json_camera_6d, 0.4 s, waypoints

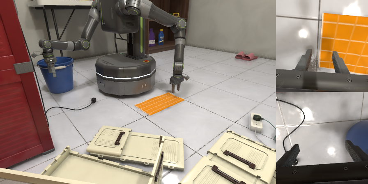R -626 -136 1267, 1 90 43, -61 -33 72, 110. L 300 -13 1379, 3 84 55, -79 35 -50, 48. Camera 634, -1 -91 -42
{"right": {"position": [-0.626, -0.136, 1.267], "rotation": [-0.791, 0.270, -0.549, -0.612, -0.330, 0.719], "gripper": 0.110}, "left": {"position": [0.300, -0.013, 1.379], "rotation": [0.609, 0.419, -0.673, -0.793, 0.352, -0.498], "gripper": 0.048}}

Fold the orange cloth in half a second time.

{"right": {"position": [-0.626, -0.136, 1.266], "rotation": [-0.791, 0.270, -0.549, -0.612, -0.330, 0.719], "gripper": 0.110}, "left": {"position": [0.299, 0.016, 1.393], "rotation": [0.618, 0.333, -0.712, -0.784, 0.205, -0.585], "gripper": 0.048}}
